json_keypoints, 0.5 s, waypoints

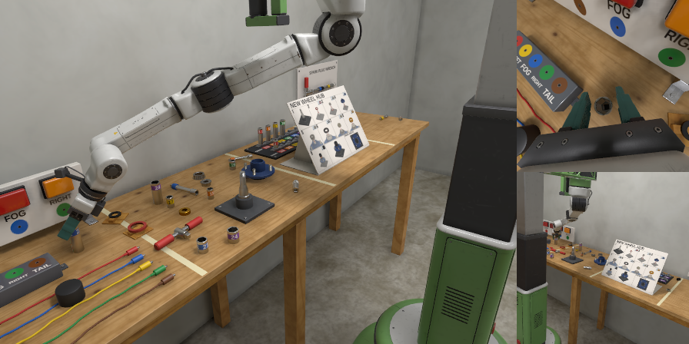R 774 637 72, 43 47 -78, 74 -68 0, 46. Base. Camera -151 941 567, 59 -71 -40, -78 -62 -5
{"arm": {"points": [722.4, 580.6, 164.5, 749.1, 659.0, 71.5, 798.1, 614.1, 71.5]}, "base": [0.0, 0.0, 0.000]}

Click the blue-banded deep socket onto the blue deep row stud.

{"arm": {"points": [722.6, 580.9, 156.3, 766.0, 644.2, 63.4, 782.2, 629.3, 63.3]}, "base": [0.3, 0.1, 0.000]}
